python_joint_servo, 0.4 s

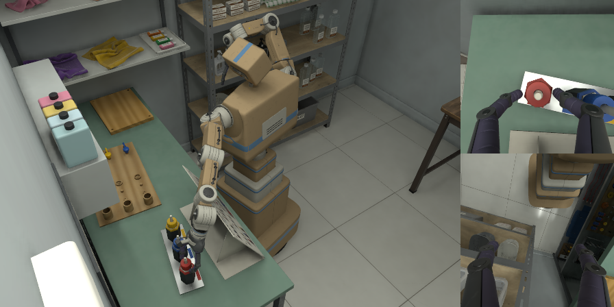R joints 144 18 -97 108 -84 47 90, 313 -146 238, 0 0 -100, 0 100 0, 126, tips 0 -74 146, 0 74 147. L joints 73 139 -141 27 -10 65 -154, -321 785 119, 8 40 -91, 98 -20 0, 50, tips 0 34 146, 0 -33 147. Torso joints 348. Base. Camera -976 1238 1400, 50 -53 -68, -73 -68 -1
right.servo_j([2.517, 0.317, -1.693, 1.886, -1.458, 0.829, 1.566])
right.gripper.move(0.126)
right.move_thumb(0.000, -0.074, 0.146)
right.move_index(0.000, 0.074, 0.147)
left.servo_j([1.279, 2.420, -2.469, 0.465, -0.167, 1.140, -2.680])
left.gripper.move(0.050)
left.move_thumb(0.000, 0.034, 0.146)
left.move_index(0.000, -0.033, 0.147)
torso.move(0.348)
base.move(0.000, 0.000, 0.000)

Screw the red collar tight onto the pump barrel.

left.servo_j([1.129, 2.478, -2.297, 0.753, -0.346, 0.880, -2.505])
left.gripper.move(0.051)
